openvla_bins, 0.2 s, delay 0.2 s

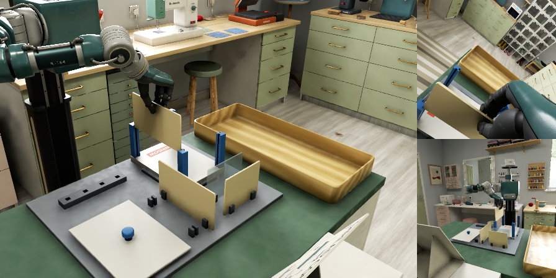R -141 -83 1035, 0 85 52, 69 -38 62, 0, tips 15 39 124, 24 53 125, 6 53 125, -10 43 55, -22 42 51. Base. Camera 650, 3 -88 -47

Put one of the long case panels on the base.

128 143 136 128 128 128 0 128 128 128 128 128 128 128 128 128 128 128 128 128 128 128 128 128 128
